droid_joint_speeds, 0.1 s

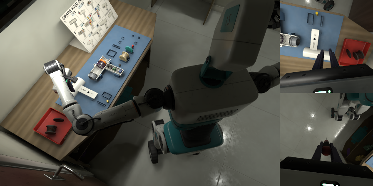R joints 127 75 -92 115 -66 115 -123, 331 -359 290, 0 0 -100, 20 98 0, 29. L joints 97 103 -86 86 -93 100 -127, 274 660 141, 0 1 -100, -94 33 0, 22. Torso joints 328. Base. Camera -255 363 1091, 43 -8 -90, -19 -98 0

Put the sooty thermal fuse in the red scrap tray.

[0.00, 0.01, 0.00, 0.00, 0.00, 0.00, 0.00, 1.00, -0.11, -0.40, 0.04, 0.34, 0.11, -0.06, 0.50, 0.83, 0.000, 0.000, 0.000, 0.00]
